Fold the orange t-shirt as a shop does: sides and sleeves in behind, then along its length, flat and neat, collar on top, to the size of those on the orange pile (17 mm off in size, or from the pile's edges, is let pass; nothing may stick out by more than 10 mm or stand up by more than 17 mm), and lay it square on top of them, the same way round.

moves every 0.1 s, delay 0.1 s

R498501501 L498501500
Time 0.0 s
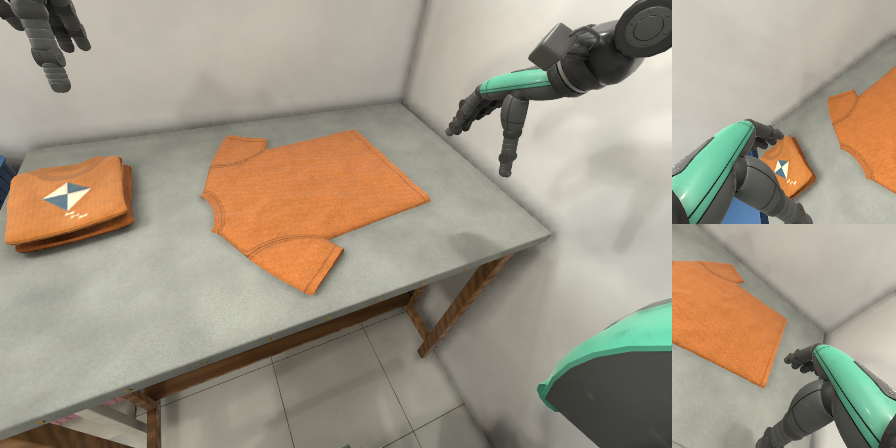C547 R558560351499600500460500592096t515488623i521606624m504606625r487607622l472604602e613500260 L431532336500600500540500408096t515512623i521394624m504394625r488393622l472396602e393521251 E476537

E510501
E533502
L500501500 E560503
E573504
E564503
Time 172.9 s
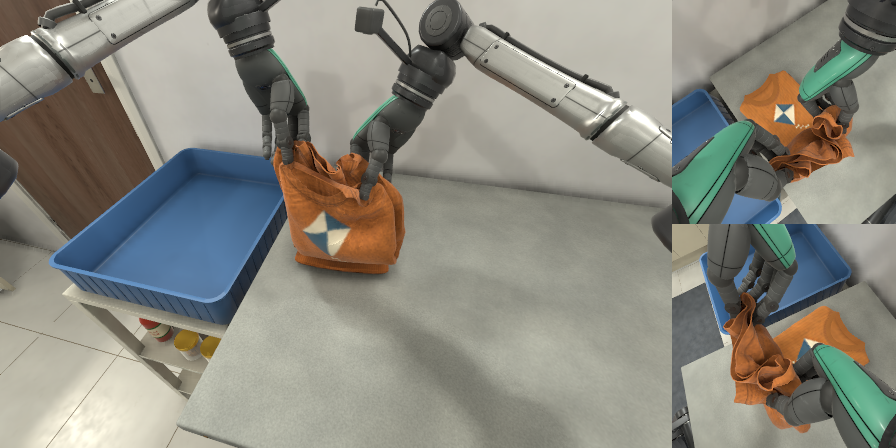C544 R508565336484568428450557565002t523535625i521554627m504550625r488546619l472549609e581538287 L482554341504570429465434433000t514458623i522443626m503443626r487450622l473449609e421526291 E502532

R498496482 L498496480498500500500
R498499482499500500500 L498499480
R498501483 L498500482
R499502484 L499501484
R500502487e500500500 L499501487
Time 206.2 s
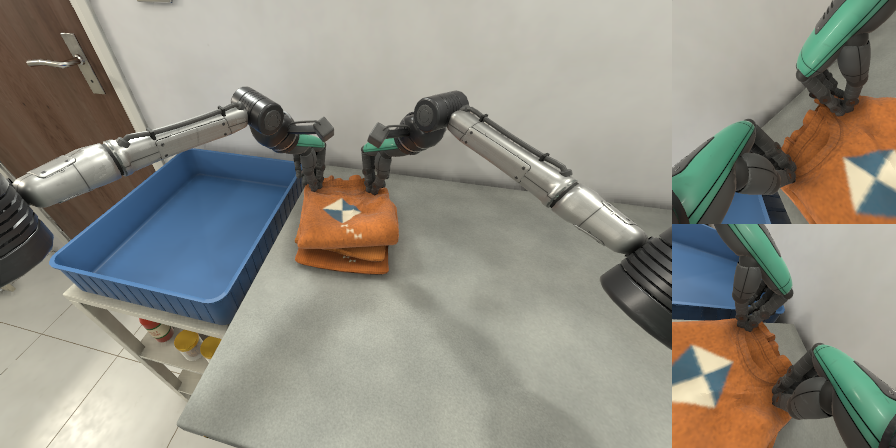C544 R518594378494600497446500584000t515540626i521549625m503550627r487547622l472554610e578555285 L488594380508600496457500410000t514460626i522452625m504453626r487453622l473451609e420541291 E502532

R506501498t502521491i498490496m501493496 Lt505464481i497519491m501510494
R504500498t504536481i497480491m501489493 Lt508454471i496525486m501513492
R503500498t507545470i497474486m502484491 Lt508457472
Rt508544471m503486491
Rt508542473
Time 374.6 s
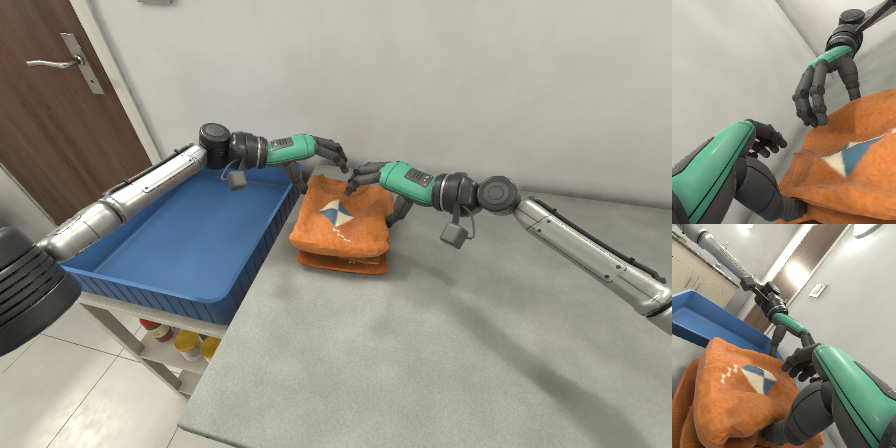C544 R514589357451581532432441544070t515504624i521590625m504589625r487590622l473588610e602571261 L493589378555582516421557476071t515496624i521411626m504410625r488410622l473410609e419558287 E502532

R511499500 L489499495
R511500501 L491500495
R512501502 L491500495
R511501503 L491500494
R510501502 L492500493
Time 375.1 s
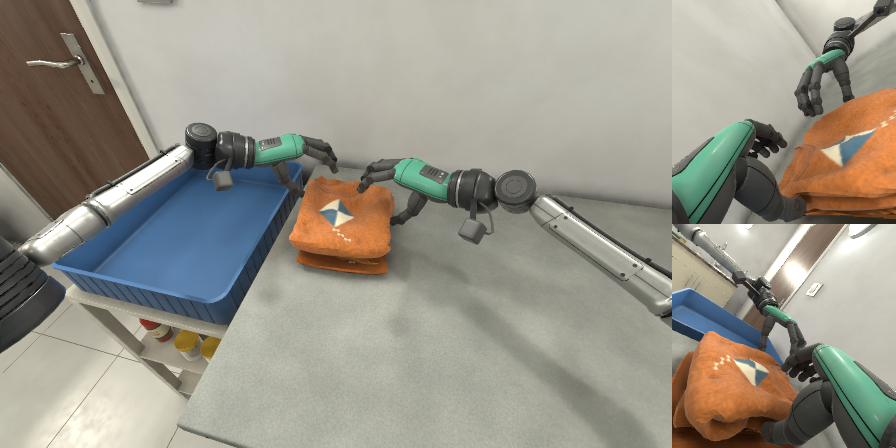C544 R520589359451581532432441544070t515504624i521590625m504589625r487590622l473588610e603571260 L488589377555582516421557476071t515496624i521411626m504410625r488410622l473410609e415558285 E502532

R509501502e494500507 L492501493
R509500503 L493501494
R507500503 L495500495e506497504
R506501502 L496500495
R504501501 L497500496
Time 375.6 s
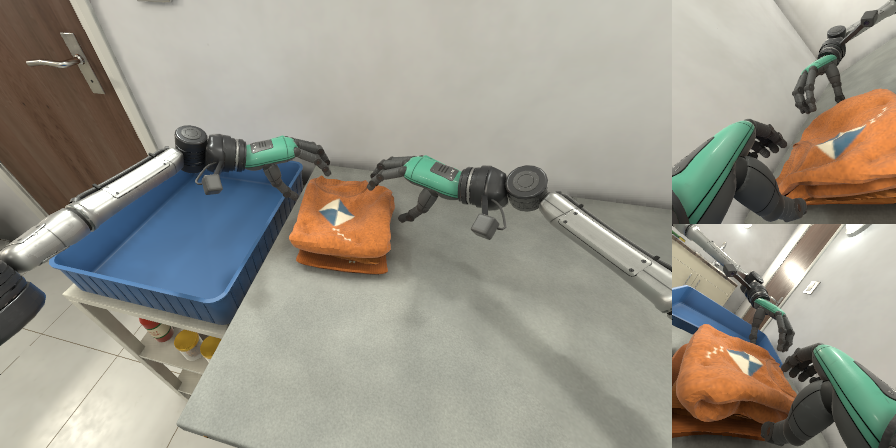C544 R524589361451581532432441544070t515504624i521590625m504589625r487590622l473588610e603571260 L485589375555582516421557476071t515496624i521411626m504410625r488410622l473410609e411558283 E502532

L498500496
hold
hold
hold
R501500501 L501500500
R501500503 L501500502
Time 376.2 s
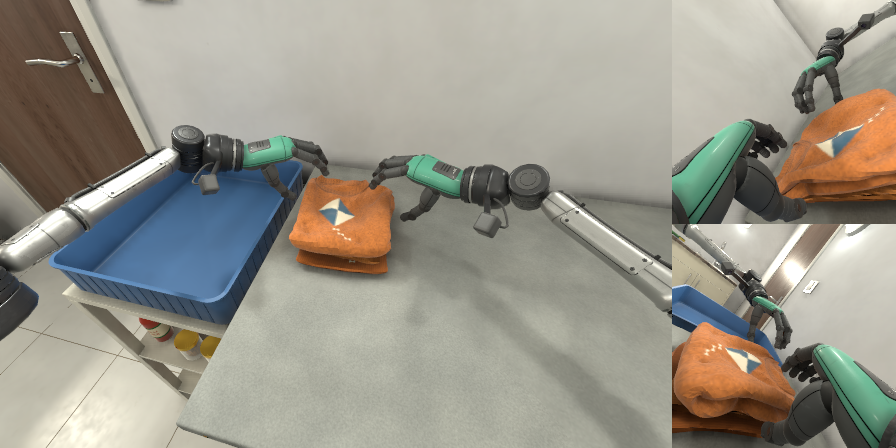C544 R524589362451581532432441544070t515504624i521590625m504589625r487590622l473588610e603571260 L484589375555582516421557476071t515496624i521411626m504410625r488410622l473410609e411558283 E502532

R502500505 L501500503
R502501507 L501501503
R501500508 L501501504
R500500508 L501500505
R501501508 L501500505
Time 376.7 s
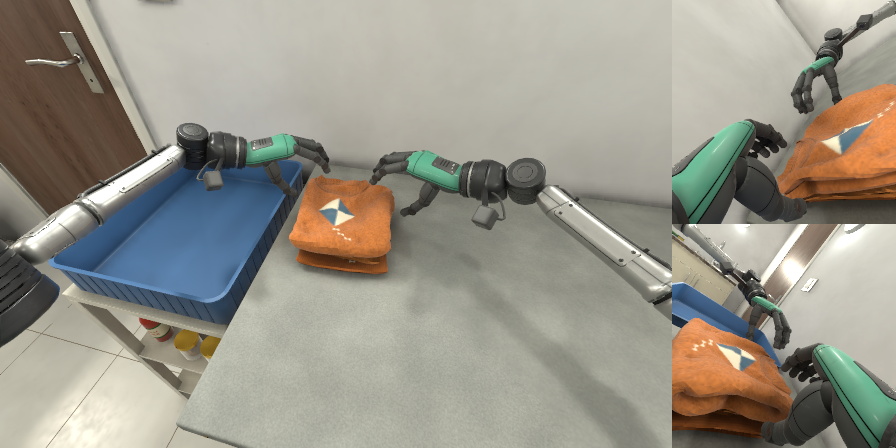C544 R525589366451581532432441544070t515504624i521590625m504589625r487590622l473588610e600571263 L485589379555582516421557476071t515496624i521411626m504410625r488410622l473410609e416557286 E502532

R500501508 L501501504
R499501508 L501502504
R498501507 L502502502
R498502505 L502501501
R497502504 L503501499500500500500
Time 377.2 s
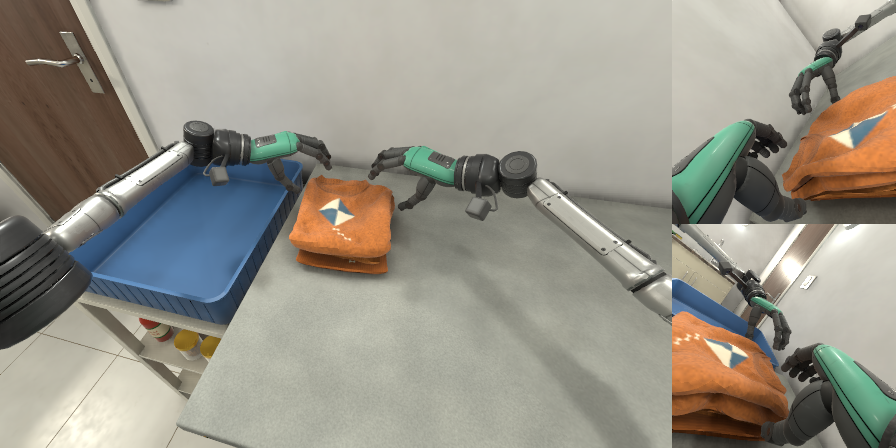C544 R524590371451581532432441544070t515504624i521590625m504589625r487590622l473588610e596571267 L486591383555582516421557476071t515496624i521411626m504410625r488410622l473410609e424556289 E502532

R494503504 L506502497
R491503504 L508503495500501500500
R490504502 L509502494
R490503500 L509501492
R491503499 L507501491
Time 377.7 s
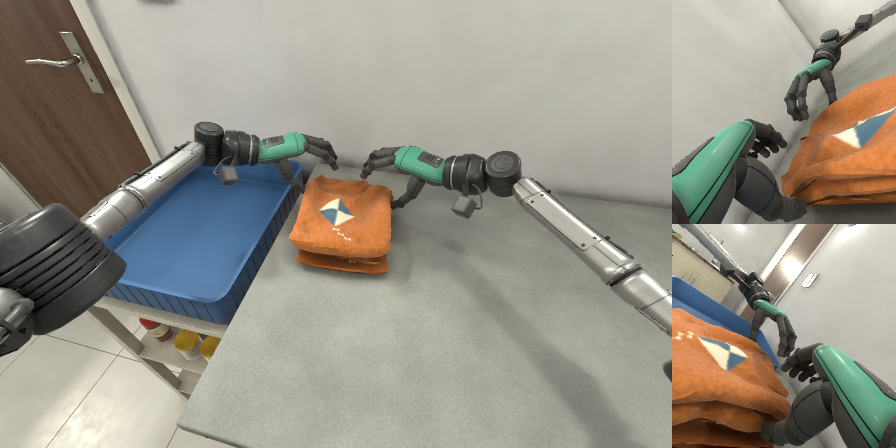C544 R520592373451581532432441544070t515504624i521590625m504589625r487590622l473588610e592572269 L490592385555582515421557477071t515496624i521411626m504410625r488410622l473410609e431554291 E502532

R491502499 L506501490
R492502499 L506500491
R493501499 L506500491
R494501499 L505498491
R495501498 L503499491
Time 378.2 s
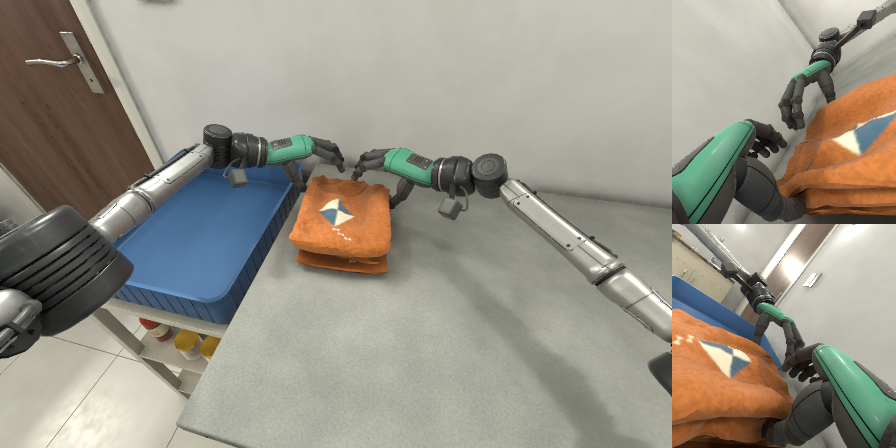C544 R516593374451581532432441544071t515504624i521590625m504589625r487590622l473588610e590572270 L493593385555582515421557477071t514496624i521411626m504410625r488410622l473410609e432555291 E502532

R496500498 L501499491500499500500t501500500
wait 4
Rt500501501
hold
R500498498 L500497493t501499500
R500495498e493495507 L500494493
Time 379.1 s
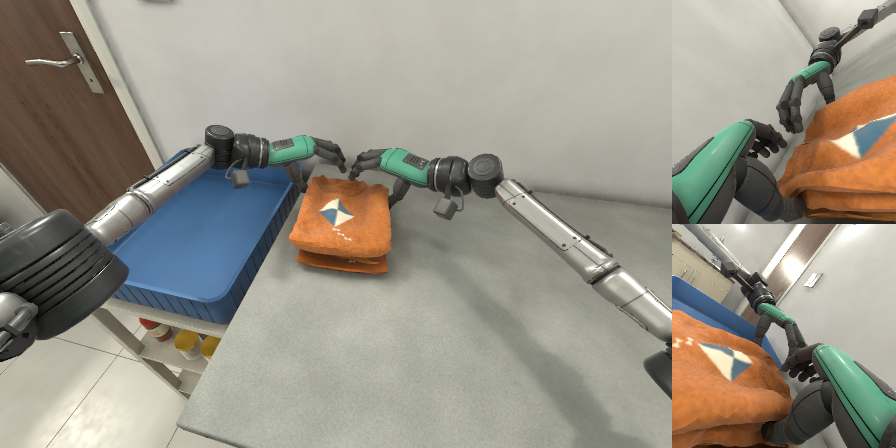C544 R515593374451581532432441544071t515504625i521590625m504589625r487590622l473588610e590572271 L493593384555582515421557477071t515496624i521411626m504410625r488410622l473410609e431556291 E502532

R500493498e493494508 L500492493
R501492499e492496507 L499492493
R503494498t500500499e493498506 L497493492t499500500
R507495497 L493494492
R510496496 L490496492
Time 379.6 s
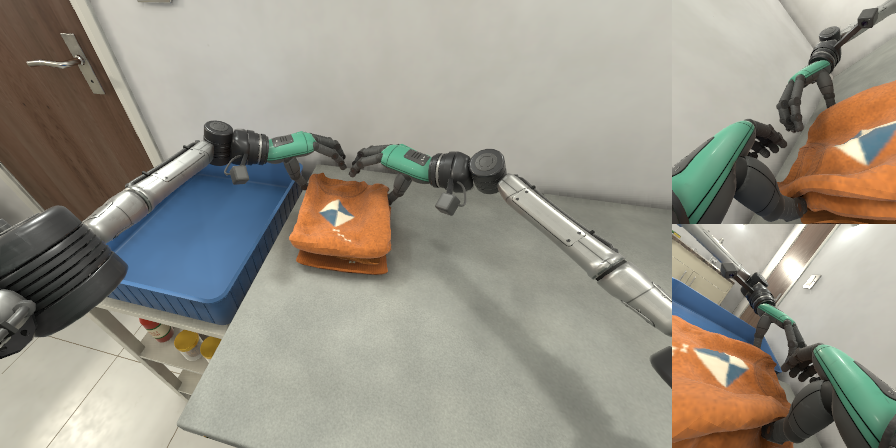C544 R516590374451581532432441544070t515504625i521590625m504589625r487590622l473588609e591571271 L493591384555582515421557477070t515496624i521411626m504410625r488410622l473410609e429555291 E502532

R512498495 L489497492
R512499495 L489497492
R511499495 L490497492501499500500
R510499496 L491498491
R509500495 L491499492
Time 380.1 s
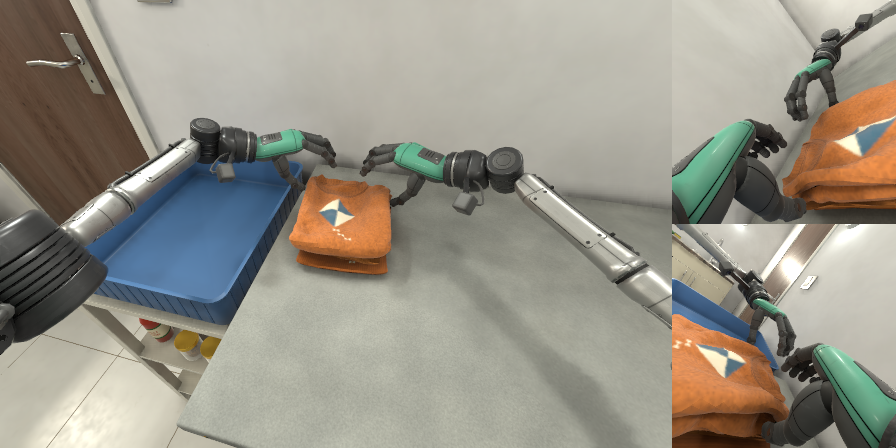C544 R522589372451581532432441544070t515504624i521590625m504589625r487590622l473588609e595571268 L487590384555582516421557477070t515496624i521411626m504410625r488410622l473410609e424556289 E502532

R507500495 L492498493
R506500496 L494498493
R505498497500501499500 L496497493500499501500
R504495497499502497500 L496494494499497503500
R503491497497503495500 L496491494499496505500e497490502
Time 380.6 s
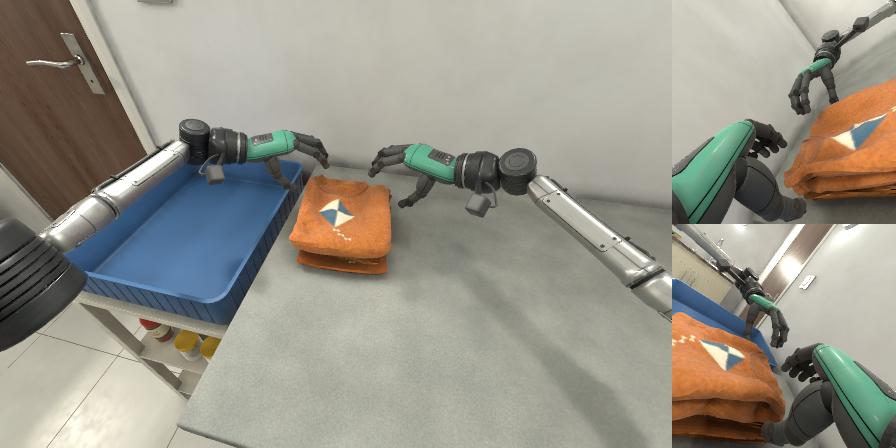C544 R525589371452582532432442545070t515504624i521590625m504589625r487590622l473588609e597570267 L484589382554583517421556476070t515496624i521411626m504410625r488410622l473410609e419556287 E502532

R504489496496504494500 L495489493499495507500
R505488496496506493500 L495487492498494508500
R505487496495507492500 L495486493498493508500
R504488497494506492500e499480511 L495487493497492508500
R504488497492506493500 L496488493495492508500
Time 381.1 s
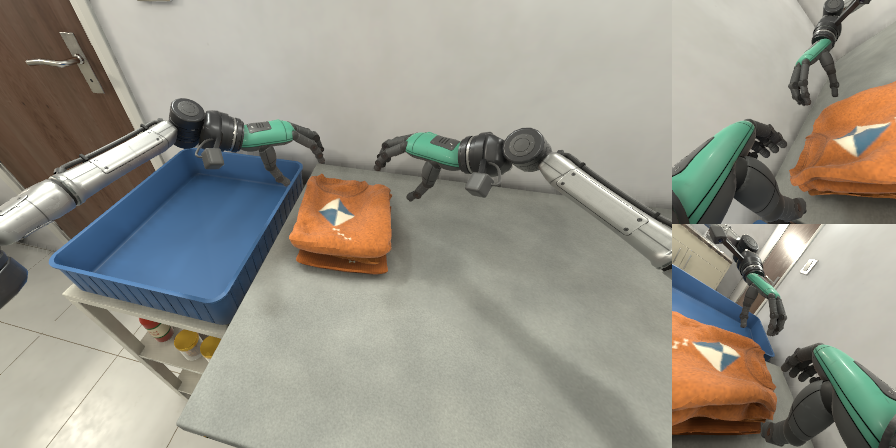C544 R528583370466589529430455556070t515504624i521590625m504589625r487590622l473588609e602560268 L481583380540590519418544465070t515496624i521411626m504410625r488410622l473410609e409548285 E502532

R503489497491507493500 L496488493494492508500
R503490497491508494500 L497489493492492508500
R502490498490508494500 L497489494491491508500
R502490498490508494500 L498489493491491508500
R501491498490508495500 L498490493491491507500
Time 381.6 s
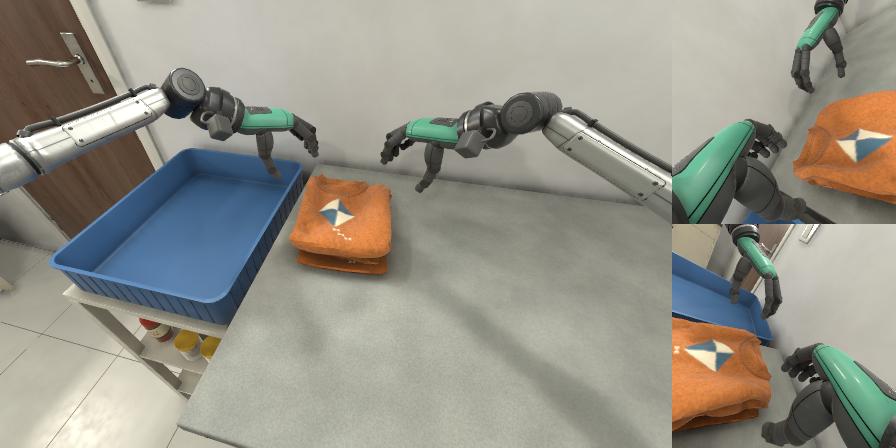C544 R530578369480597516435474571070t515504624i521590625m504589625r487590622l473588609e601551273 L478578377524597511419526447070t515496624i521411626m504410625r488410622l473410609e406537285 E502532

R501492498489508496500 L498492494491490507500
R501494498489508496500 L499493495491490507500
R500495498490508496500 L499494495491491506500
R500496498491507497500 L499495495492491505500
R500497499492506498500 L500496495492492504500
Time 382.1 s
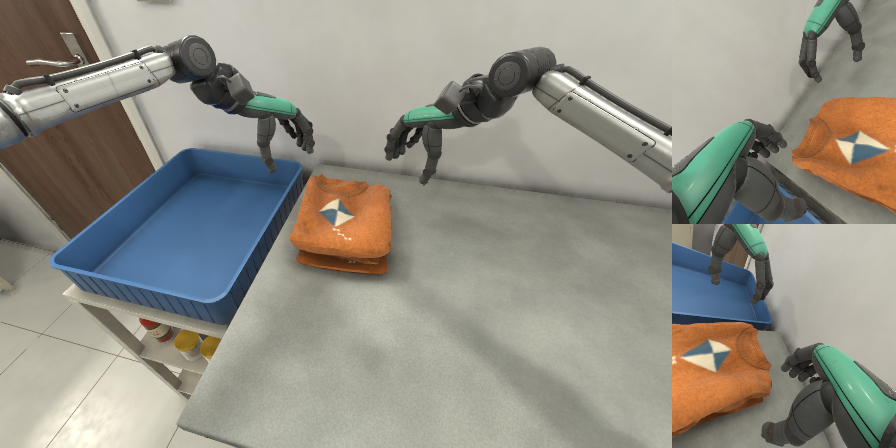C544 R531574369489599499445494583070t515504624i521590625m504589625r487590622l473588609e596546278 L477574375511599497428506431070t515496624i521411626m504410625r488410622l473410609e410529286 E502532

R500497499493505499500 L499497496493493503500
R500499498494504499500 L500498497495494502500e518494508
R500499498496503499500 L500499497497497502500
L500499497499499501500
hold
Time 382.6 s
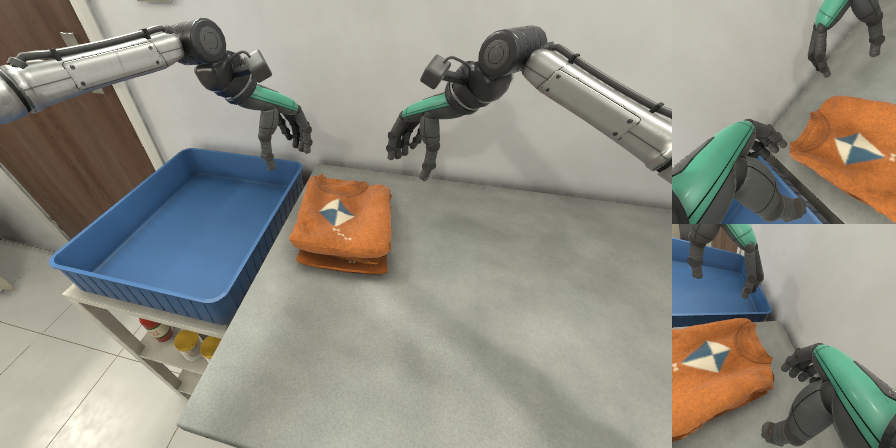C544 R531573368490599489451505587070t515504624i521590625m504589625r487590622l473588609e593543280 L477573374507599488435496424070t515496624i521411626m504410625r488410622l473410609e412525287 E502532

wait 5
L499501497
hold
hold
hold
Rt509504501i501505499m500502500
Rt537525498i502521495m500514501r500506500l499505498
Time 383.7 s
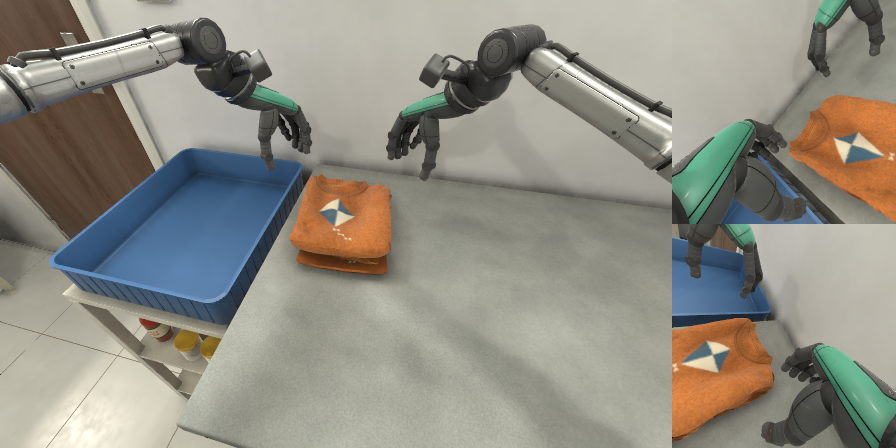C544 R531573368490599489451505587070t517505624i521591625m504590625r487590622l473588609e593543280 L476573374507599488435496424070t515496624i521411626m504410625r488410622l473410609e412525287 E502532

Rt554551483i503535487m500534497r499523497l497508497
Rt546571464i505543476m501553483r497541487l492522489
Rt508575454i504529481m501542481r496544479l489530480
Rt485554464m501528481r497530481l490528477
Rt481529480i501508492l494515486
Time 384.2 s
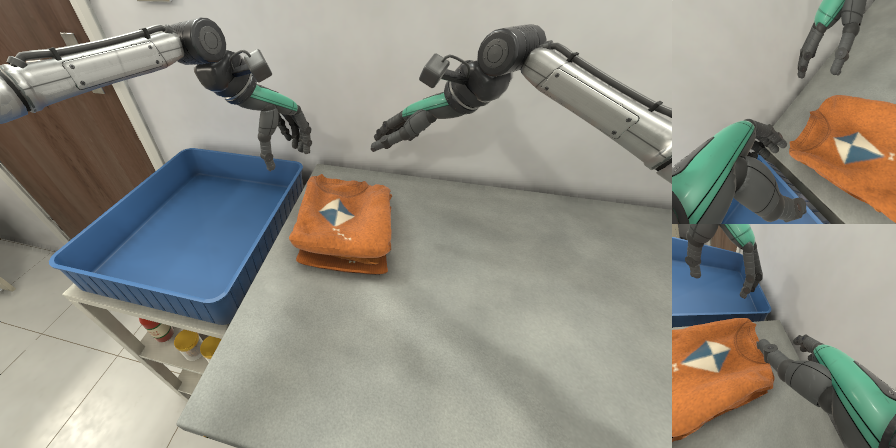C544 R531573368490599489451505587034t567594580i526638602m504647608r483640603l463616594e593543280 L476573374507599488435496424070t515496624i521411626m504410625r488410622l473410609e412525287 E502532

Rt492509494m500506494r499505494
Rt496502500l499503496
Rl499503496 Lt509496501i501494499m500499500
Rt498501500l500501498 Lt536477498i502482496m500486501r499494500l499497499
Lt554452484i504464486m500467497r498480497l496490496
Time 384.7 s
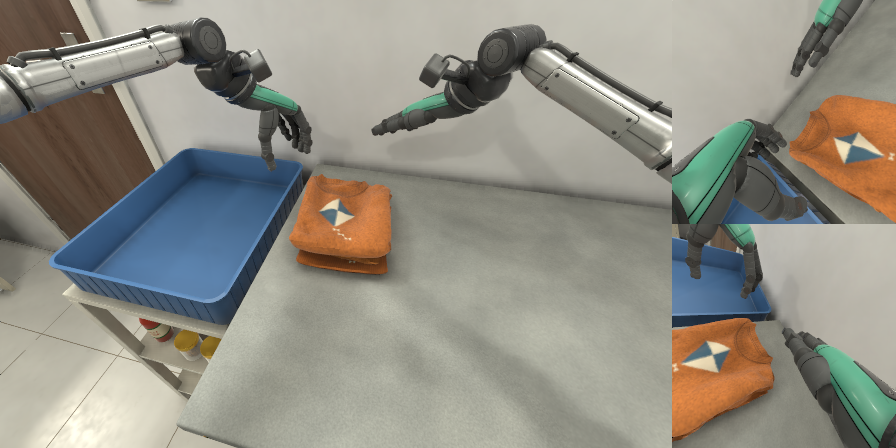C544 R531573368490599489451505587030t556604575i527644597m505653602r483645597l460622586e593543280 L477573374507599488435496424070t528490625i522404625m504406626r487409622l472409609e412525287 E502532

Lt546431466i504459478m500447483r496459487l492478487
Rt501499500 Lt510424454i503470481m500458481r496455479l490474482
Lt488444463m500472481r497469480l492478481
Rt500500501 Lt482471480i501491491m500488489l495487487
Lt488491496i501494494r499496495
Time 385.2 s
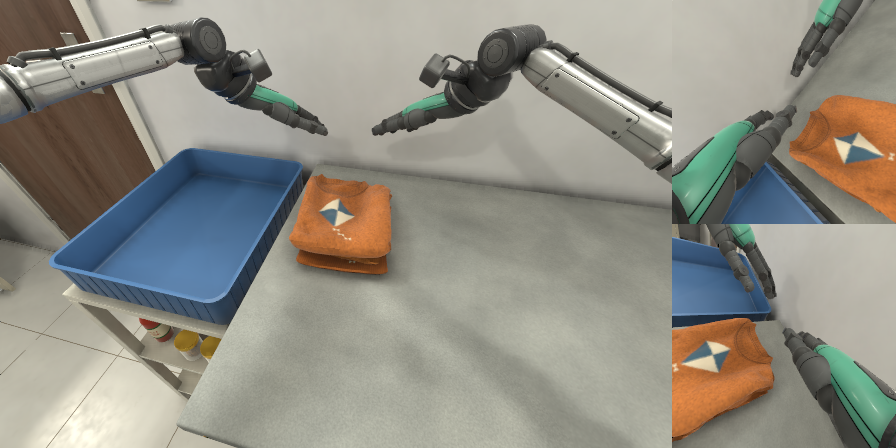C544 R531573368490599489451505587030t556603574i527644597m505653602r483645597l461621588e593543280 L477573374507599488435496424029t561399575i526361601m504349604r483359602l462381590e412525287 E502532

Rt499501500 Lt494497500l498496495
R500502497501499500500 L500501497501501500500l499497497
R499503496503499500500 L499502496502502500500
R499504494504498501500t501500500 L499504495503502499500r500497496l499498497
R499505493504497501500 L498505494504503499500l499498497
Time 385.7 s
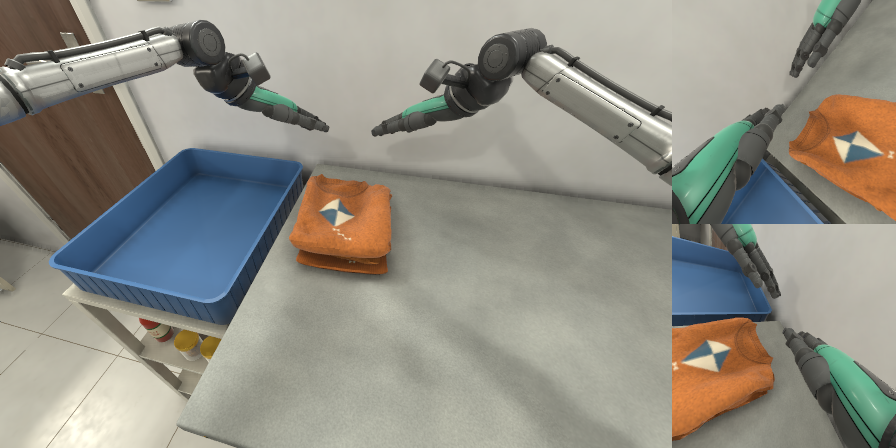C544 R531574367490599492450502587030t556604574i527644597m505653602r482645597l461621588e595545279 L476574373508599490434498425030t555396575i526356597m504347602r482358601l460378586e411526287 E502532

R500506493505497500500 L498506494505504499500t501500500l500499499
R499507492505497500500t499500500 L498506495506504498500
R499508492506496501500t498501500 L498508494506505498500t501500500
R499509492506496501500 L497509494505505498500t497499500l500500499
R499510491506496501500t499500500 L498510494505505497500
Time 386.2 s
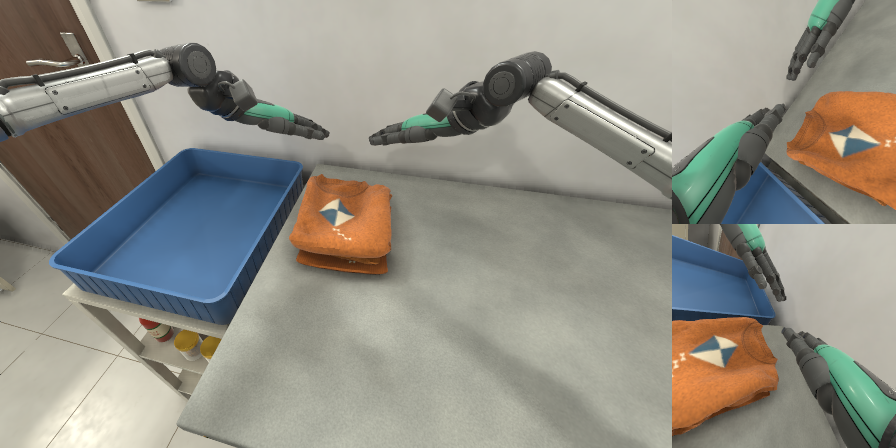C544 R531578365489599502444493583029t556604574i527644597m505653602r482645597l461621588e600548275 L475578372511599499428507431030t556396575i526356597m504347602r483358601l460377585e405530284 E502532

R499510490506495502500 L498510494506506497500t499500500
R499511491506495502500e504507495 L498511494506506497500t501500500l500499499
R499512491506495502500 L498512495505506497500
R499512491506494502500 L498512495505506496500l499498498
R499513491506494503500t500501500 L498513495505507496500l499498498
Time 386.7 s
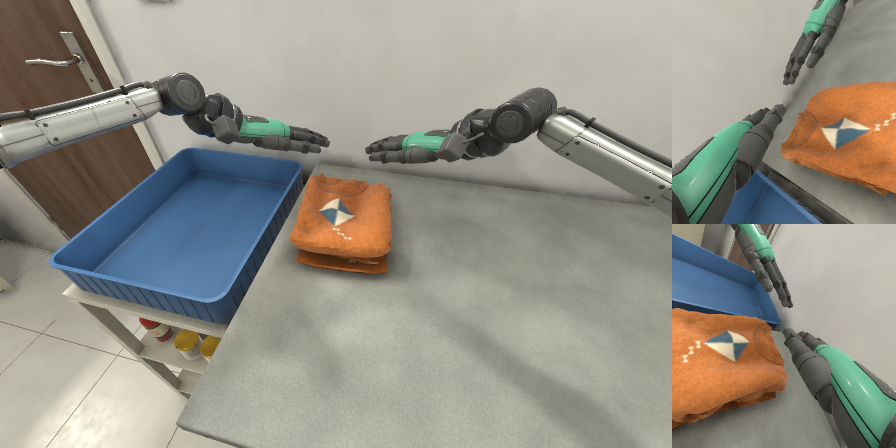C544 R530584361485598512437481575030t556603574i527644597m505653602r482645597l461621588e605552269 L475583370517598508421519441029t555396575i526356597m504347602r483358601l460377585e400536281 E502532

R498513492506494503500 L498514496505507496500
R499513492506494503500 L498514496505507497500t501500500
R499514492505493503500 L499514496505507496500l500501500
R500514492505493503500 L499515497505507496500t501500500l500501501
R499514493505493503500 L499516498504507496500
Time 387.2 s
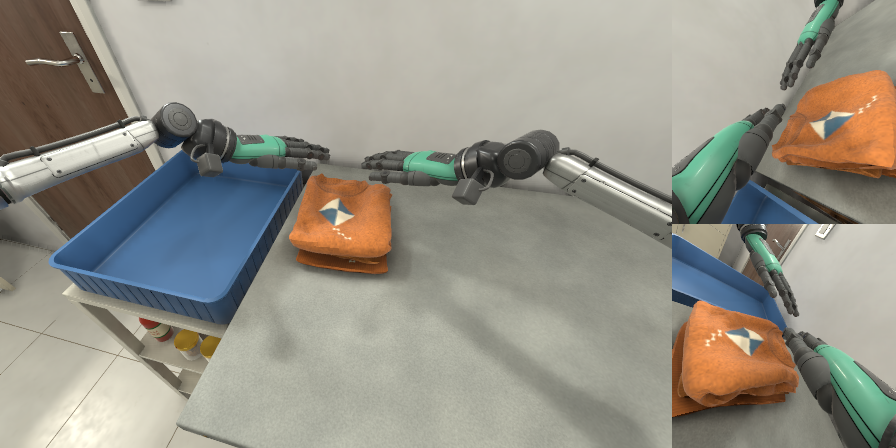C544 R529590358478595520430470565029t556604574i527644597m505653602r482645597l461621588e608557263 L474590369526596514416529454030t556396574i526356597m504347602r483358601l460377584e399545279 E502532

R498513493504492504500 L500515498503508495500t499500500l500500501
R499513494504491505500 L500515498502509494500t497499500
R499514494503492505500 L500516498502509494500
R498515495502494504500 L500517498502507496500t499499500e520514509
R498515496502495502500 L501516498501504497500
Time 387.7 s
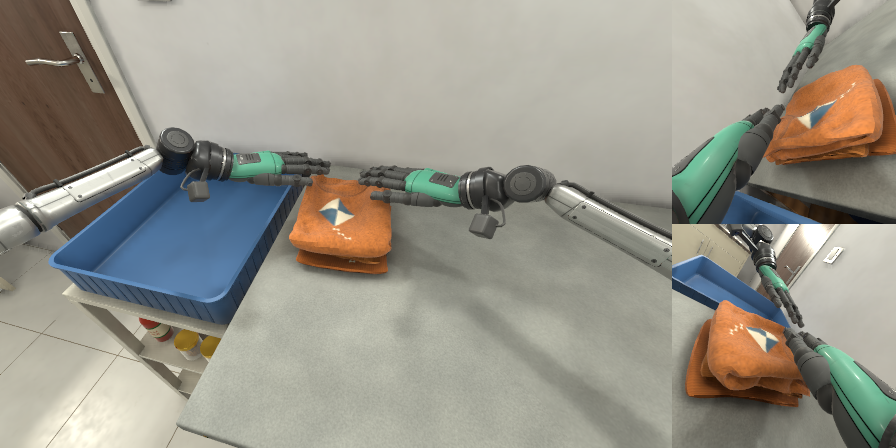C544 R528598355467592522424460552029t556604574i527644597m505653602r482645597l461621588e608562260 L475599369537592513414539469029t554396575i526356597m504347602r483358601l460377585e402554279 E502532

R499516497501497501500 L500515498
R499516498 L500517497500501500500t498499500
R500517499 L500516498t496499500
R500517498 L500515498
R500517498 L500515498t501500500
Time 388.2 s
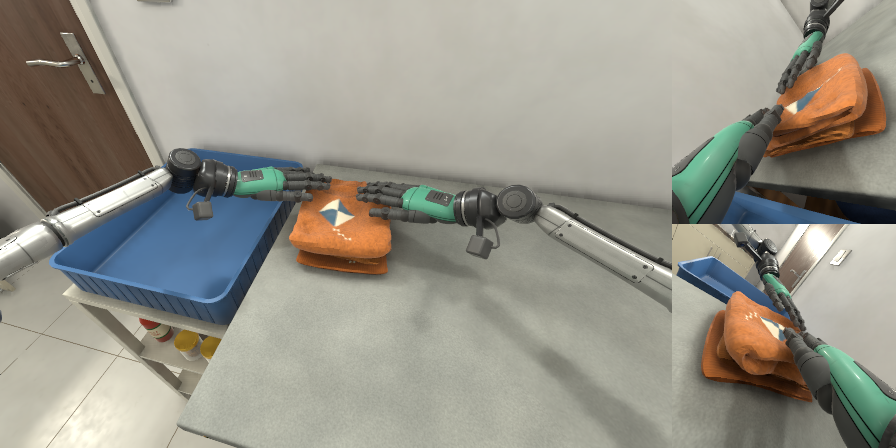C544 R527606355466591522423459550029t556604574i527644597m505653602r482645597l461621588e606567260 L475607369539591513413541471028t552395574i526356597m504347602r483358601l460377585e405558280 E502532

R500515498 L500513498t503501500
R500514498 L500512497
R500512499 L500510497
R500508498 L500506498
L500503498r500497495
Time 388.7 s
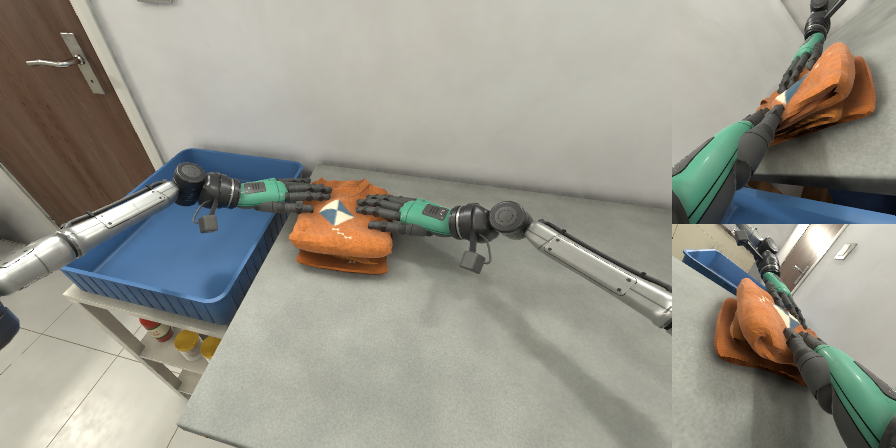C544 R527613355466591522424459550029t556604574i527644596m505653602r482645597l461621587e605570259 L475613370539591513414541471029t555396574i527356597m504347602r483358601l460377585e407561280 E502532

R500501499l499502497 Lr500496495
Rl499503496 Lr500499498
Lr500499497
Rl499503495 Lr500499496
Rt500500501l499502497 Lr500498495
Rl500501498 Lr499497492
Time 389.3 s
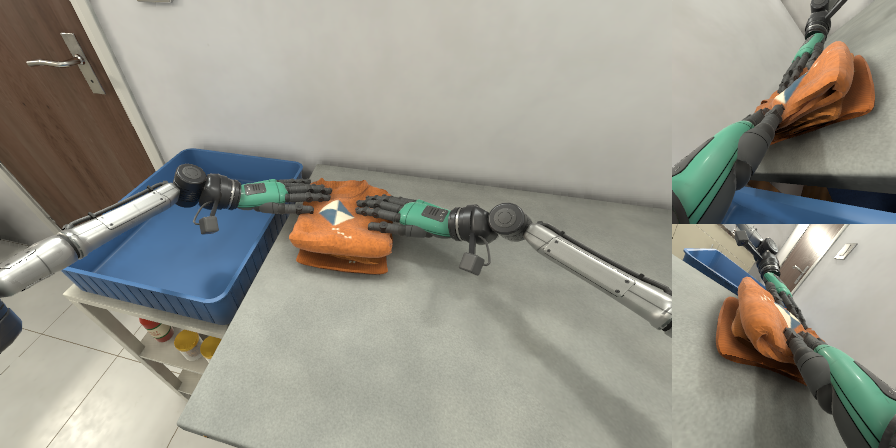C544 R527613355466591522424459550029t556604574i527644596m505653601r482645597l460623586e604570259 L475613370539591513414541471030t555396574i527356597m504347602r483356599l460377585e407561280 E502532

Rl500501499 Lr500498497
Rt499500500 Lr500501502
Rl500502498 Lr500501504
Rl500502498 Lr500502504
Rt501500500 Lr500500501
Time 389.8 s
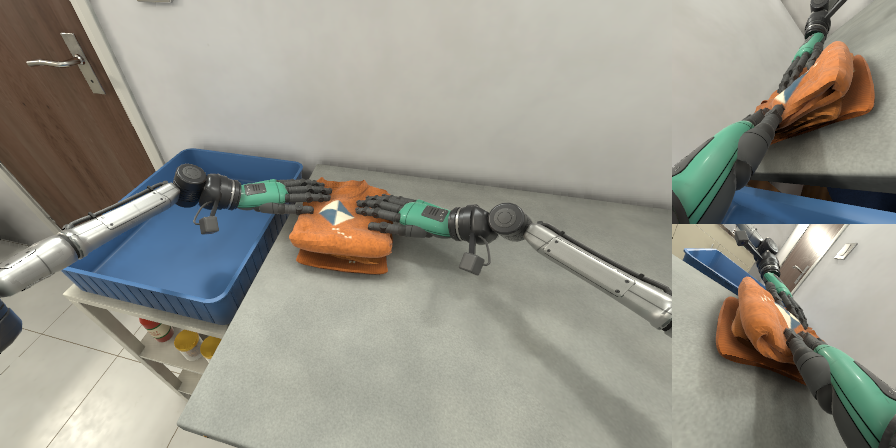C544 R527613355466591522424459550030t555604574i527644596m505653601r482645597l460624585e604570259 L475613370539591513414541471030t555396574i527356597m504347602r482355597l460377585e407561280 E502532

hold
Rl500499500
Rl500499501
Rt501500500l500499501
hold
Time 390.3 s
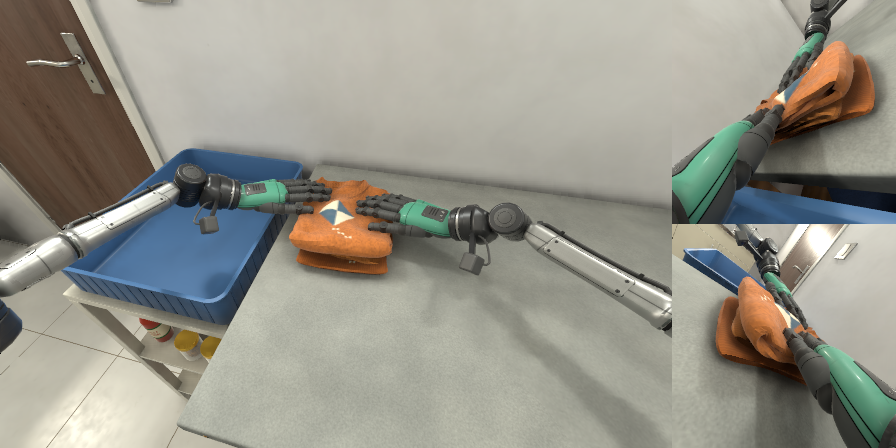C544 R527613355466591522424459550030t557604574i527644596m505653601r482645597l460623585e604570259 L475613370539591513414541471030t555396574i527356597m504347602r482355597l460377585e407561280 E502532

Rt502499500
R500501498t500499500
R500502498t501500500 L500502497
R500504499500500501500t499500500 L500503497
R499505499t499501500 L500505498500500499500
R499507499501500500500t498501500r500499501 L501506498
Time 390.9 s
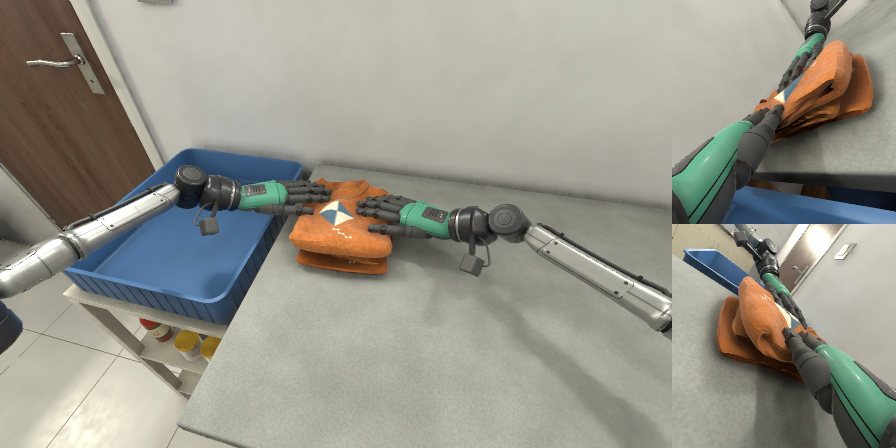C544 R527614355464591522424458550030t556604574i527644596m505653601r482645597l460623585e604571259 L475614370539591513414541471030t555396574i527356597m504346602r482355597l460377585e408562280 E502532

R500508499501500500500i500499501 L501507498501500499500
R500508498501500501500e492504506 L501506498t501500500
R500508498t499500501m500499501e492504507 L500507498i500501501
R500508499m500499502l500499501 L500507498500500500500
R500509499 L500507498t502501500i500502501r500501501
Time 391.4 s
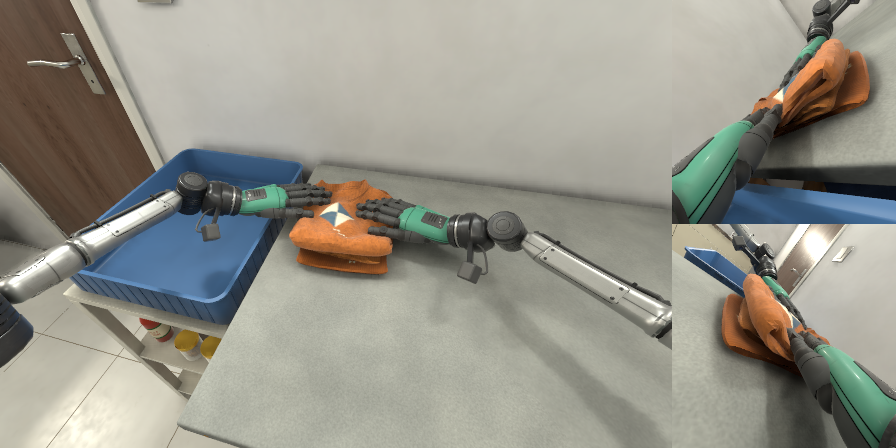C544 R527617356463590524425456549030t555604574i527645595m504654600r482645597l460623584e603572259 L475616370541590514415544471030t555396574i527355596m504346601r482354596l460377585e409564280 E502532

R500508499t501499501i500498502 L500506498500500500500t502501501
R500507498499500499500i500498503r500499502 Lt501501501i500502502m501502502
Ri500497503m500498503 Li500502503r500502502
Rt500499501 Lt502502501m500502503
Ri501497503 Lt501501501i500503503
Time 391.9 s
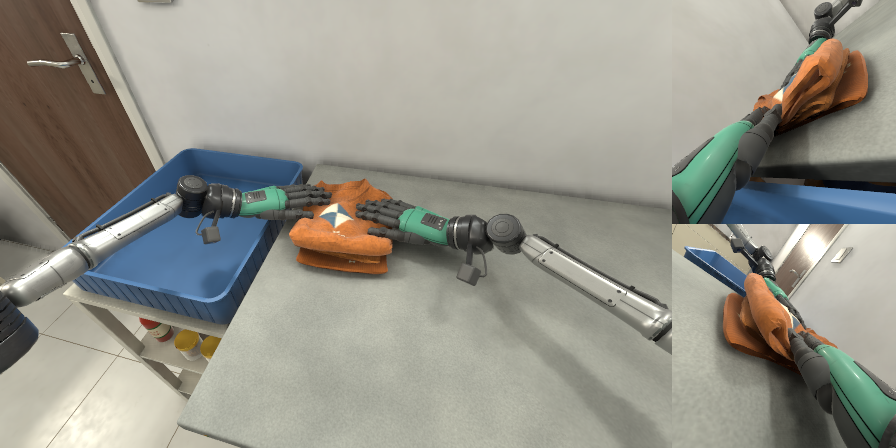C544 R527617356462589525425455549030t556604574i526644596m504654601r482646597l460623585e603573258 L475617370543589514415545471030t556396574i527356596m504346601r482355597l460377585e409565280 E502532

Ri501497503m500499501 Li500503503r500501502
Ri501497504r499499501
Rt500499502m499500500l499499502 Lt501501501i500502503m500502502
Rm499500499
Rm499500498r500498501 Lm500502502r500502502
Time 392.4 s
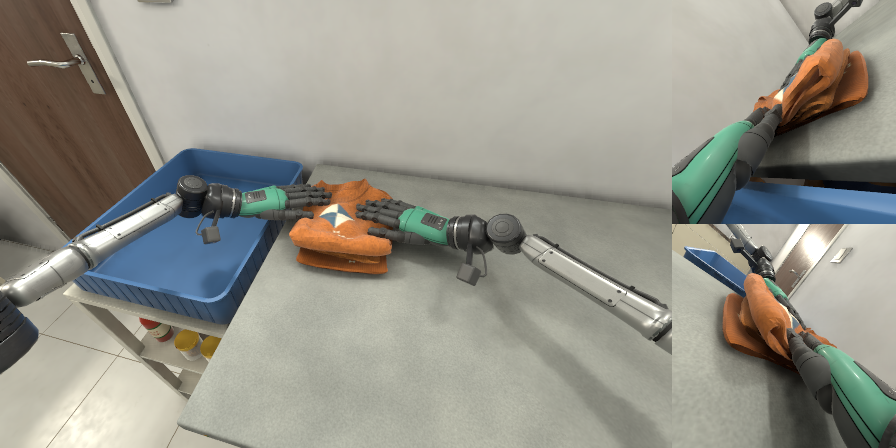C544 R527617356462589525426454549030t555604574i526644597m504654602r482645597l460623585e603573258 L475617370543589514416545471030t556396574i527356597m504346602r482355597l460377585e409565280 E502532

Rm500500498l500499500
Rm500500498l500500499 Lt501501501
Rm500500498
Rm500501497l500501498
Rm500502495 Lm501502501
Rt501499501m500503494l500501497
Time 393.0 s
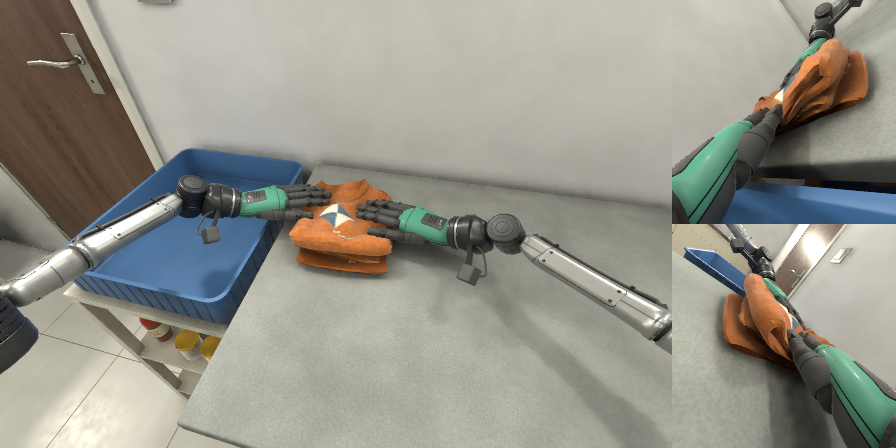C544 R527617356462589525426454549030t555604575i526643597m504654602r482644597l460622587e603573258 L475617370543589514416545471030t556396574i527357597m504347602r482355598l460377585e409565280 E502532

Rm500503493r500500501l499501497
Rm500500498l499502496 Lm500502502
Ri501497503m500498503l499503495
Rm500494508l499503493
Rm500495507r500498502l499503493
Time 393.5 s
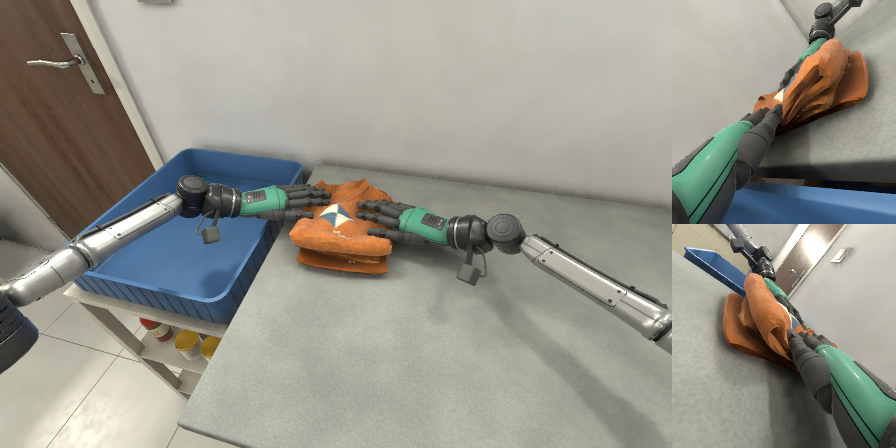C544 R527617356462589525425455549031t556604575i527644597m504655598r482646597l460623585e603573258 L475617370543589514416545471029t556396574i527357597m505347602r482355598l460377585e409565280 E502532

Rt500500501m500498504l499503493 Lt500501502
Rl499501496
Rm500500501l500498504
Rt502499501l501497507 Lt501501501r500501501
Rt501499501 Lm499501503
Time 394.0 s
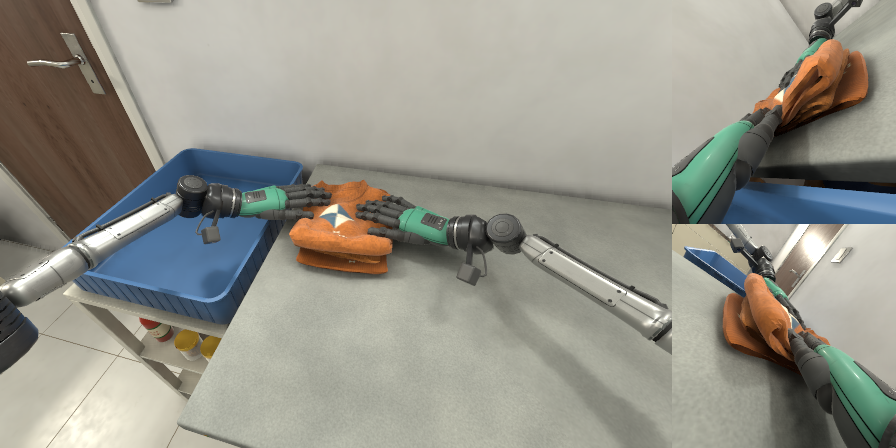C544 R527617356462589525425455549030t555604574i527643597m504654601r483645597l459625580e603573258 L475617370543589514416545471029t555396575i527357597m505347602r482355598l460377585e409565280 E502532

Rt501499501m500499502l501498504 Lt502501500
Rt499500501l501498503 Lt501501500
Rt501499501m500498502r499498502 Lm500501501
Rm500499500 Lt501500500i499503502m500499499
Rm500499500l500499500 L500505498
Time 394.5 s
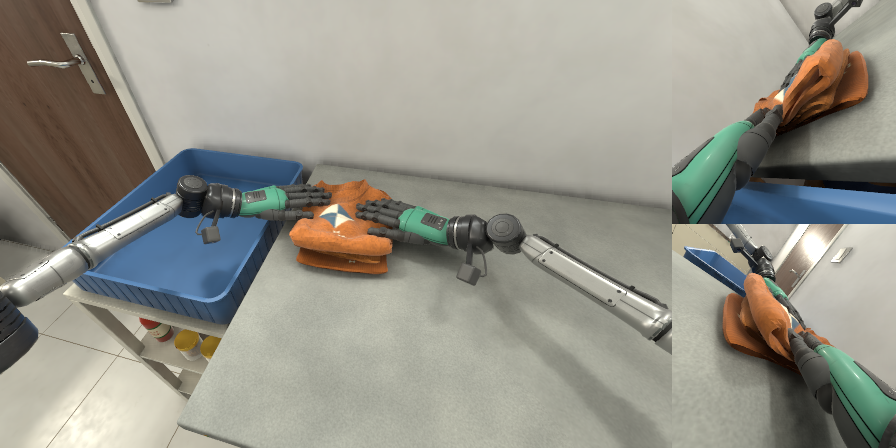C544 R527617356462589525426454549030t556604574i527643597m504654602r483645598l460623585e603573258 L475617370543589514416545471030t555396574i527357597m504347603r482355597l460377585e409565280 E502532

Rt502499501m500498502
Rt500499501l500499501 Li500502502m500500499
Rt501499501r499499502l500499501 Lt501501501i500502503
Ri500498503 Lm500500499r501501501
Rt502499501m500498503 Lm500499498
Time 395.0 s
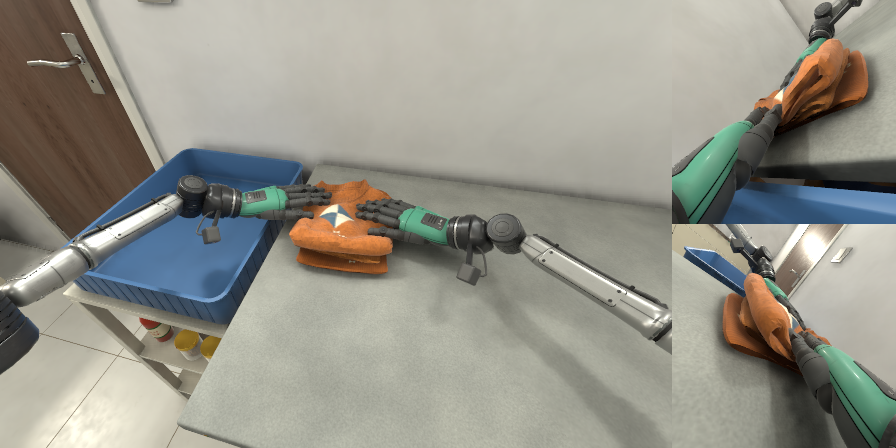C544 R527617356462589525425455549030t557604574i527643597m504654601r482645597l460623585e603573259 L475617370543589514416545471029t556396574i527357596m504347602r482355597l460377585e409565280 E502532

Lm500499498
Rt501499501i500497503 Lm500499497
Rt501499501r500499501 Lm500499497r500501502
Rt499499501 Lt500501501m500498495
Rm500498502 Lm500497494
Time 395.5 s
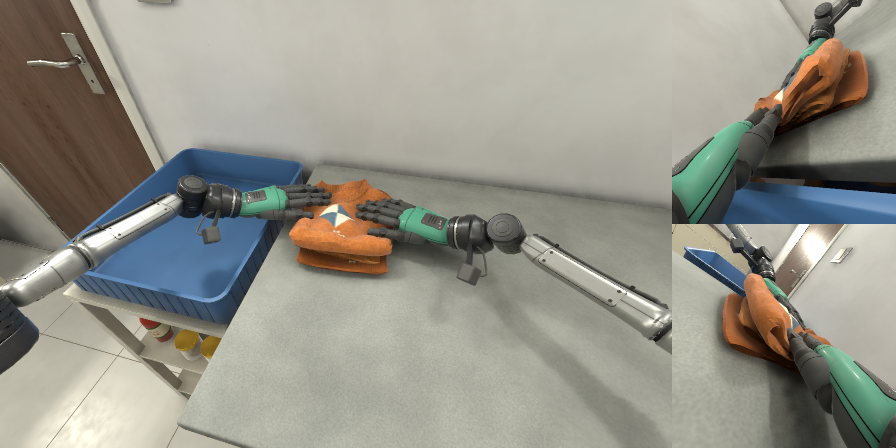C544 R527617356462589525426454549030t557604574i527643597m504654602r482645598l460622585e603573258 L475617370543589514416545471029t556396574i527357597m504346602r483355597l460377585e409565280 E502532

Rt499499501i500498502 Lm500497493r500502502
R501508498 L500505497499500503500t501501501m500500498r500501501
R501509498498500497500t499500501 L499506497m500502503r500502501
Rl501500501 L499506498i500502503m500506508
R500509498 Lm500505508
